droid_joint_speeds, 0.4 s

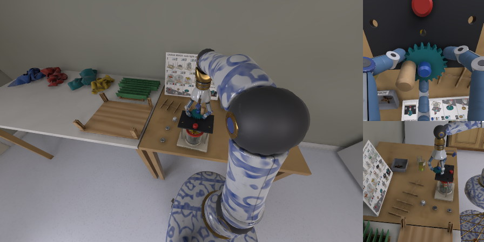R joints -47 11 -36 97 8 76 -42, 443 122 181, -5 1 -100, 62 78 -2, 63, tips 0 -38 146, 37 20 146, -32 19 146. Torso joints 405. Base. Camera 16 159 625, 63 7 -77, 11 -99 0

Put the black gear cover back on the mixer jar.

[-0.01, -0.02, 0.01, 0.03, -0.01, -0.01, 0.01, 0.66, 0.000, 0.000, 0.000, 0.000, 0.000, 0.000, 0.000, 0.000, 0.000, 0.000, 0.000, 0.000, 0.000]
